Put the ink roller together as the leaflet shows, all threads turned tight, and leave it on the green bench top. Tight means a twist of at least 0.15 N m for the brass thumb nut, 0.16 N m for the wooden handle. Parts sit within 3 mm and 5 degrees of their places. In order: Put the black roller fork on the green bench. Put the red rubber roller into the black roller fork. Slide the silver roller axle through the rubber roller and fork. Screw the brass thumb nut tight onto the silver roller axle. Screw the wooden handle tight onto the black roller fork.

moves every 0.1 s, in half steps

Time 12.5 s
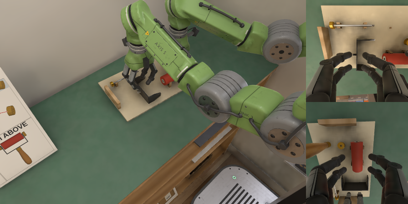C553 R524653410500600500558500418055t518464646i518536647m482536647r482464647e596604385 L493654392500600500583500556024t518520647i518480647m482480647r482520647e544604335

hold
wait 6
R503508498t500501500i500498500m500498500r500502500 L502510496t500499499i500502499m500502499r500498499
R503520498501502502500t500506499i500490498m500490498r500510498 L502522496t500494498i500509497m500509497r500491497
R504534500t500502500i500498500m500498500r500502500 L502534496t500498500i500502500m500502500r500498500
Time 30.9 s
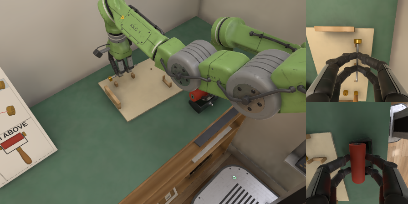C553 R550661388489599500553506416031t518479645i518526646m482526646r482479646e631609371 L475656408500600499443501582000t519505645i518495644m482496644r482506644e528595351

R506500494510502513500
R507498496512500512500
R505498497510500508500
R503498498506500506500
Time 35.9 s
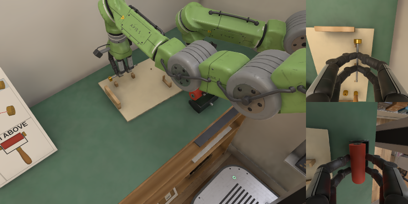C553 R548659389525593472559463429031t518479645i518526646m482526646r482479645e606595382 L475657408499600499443500582000t519505645i518495644m482496644r482506644e529595351

R502500499 L508520498497500506500
R502502499 L508522498495500507500
R502506499500498500500 L506522499
R503506501 L504516500
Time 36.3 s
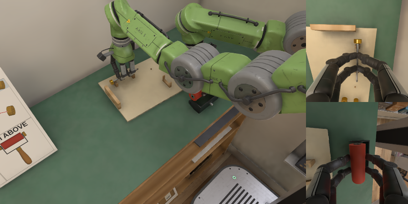C553 R548660389526593473560463429031t518479645i518526646m482526646r482479645e606595382 L476662407495600496442500582000t519505645i518495644m482496644r482506644e530597351

R503508501 L503512498t500490495i500514493m500513493r500486493
R503510498 L503508498t500502499i500501499m500500499r500499499
R503510498 L503502498t500509501i500492502m500491502r500508502
R502510499 L503500498t500509502i500491503m500489503r500510503
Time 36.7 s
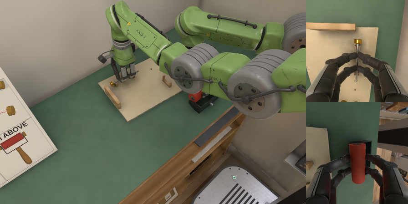C553 R548662389526593473560462429031t518479645i518526646m482526646r482479645e606597382 L476664408495600497442500582000t519508645i518493644m482494644r482507644e531598351

R502512499 Lm500491503r500508503
R502512499
R502512499 L502498499i500498500
R503512501501500502500 L502500499502500499500t500501500
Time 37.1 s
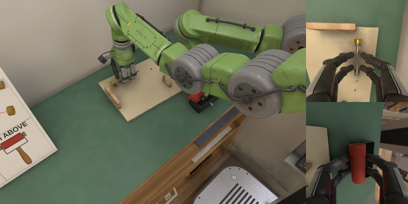C553 R548665389526593473560462429031t518479645i518526646m482526646r482479645e605598382 L476664407495600497442500582013t519515647i518486647m482485647r482515647e531598351

R504512500 L502504499504500495500
R503512498 L501506497505500493500t500496500i500503500m500503500r500497500
R502508499 L501504497504500495500t500494500i500505500m500505500r500494500
R502502499 L502502499505500497500t500494500m500505500
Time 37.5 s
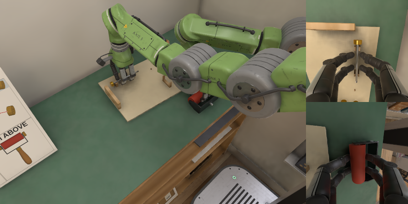C553 R548668389525593473560463429031t518479645i518526646m482526646r482479645e605600382 L476666408499600499442500582009t519512647i518487647m482487647r482513647e529597351

Lt500494500i500505500m500505500r500494500
Lt500494500i500505500m500505500r500494500
L503498498t500498499i500502499m500502499r500498499
Lt500491495i500513494m500513494r500488494
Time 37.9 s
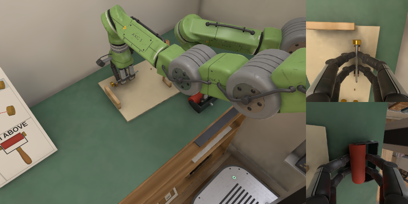C553 R548668389525593473560463429031t518479645i518526646m482526646r482479645e606600381 L476666408500600501442499582002t519508648i518490647m482490647r482509648e529598350

Lt500484490i500523487m500523487r500478487
L502496499t500479488i500529483m500529483r500472483
L502488499m500527484
L503476498t500484491i500522487
